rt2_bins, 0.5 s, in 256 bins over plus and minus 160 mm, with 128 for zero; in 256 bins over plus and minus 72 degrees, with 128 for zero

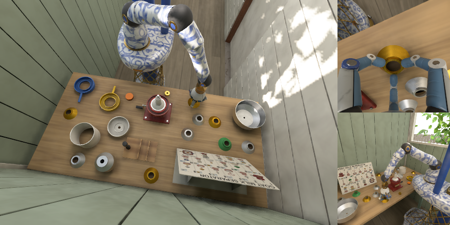R 295 427 18, 0 0 -100, 77 64 0, 38, tips 0 -28 131, 23 13 131, -23 13 131. Base. Camera 800 271 942, -39 0 -92, -16 99 6

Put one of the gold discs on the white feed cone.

0 128 128 139 128 128 128 218 128 129 128 127 127 128 129 127 128 128 128 128
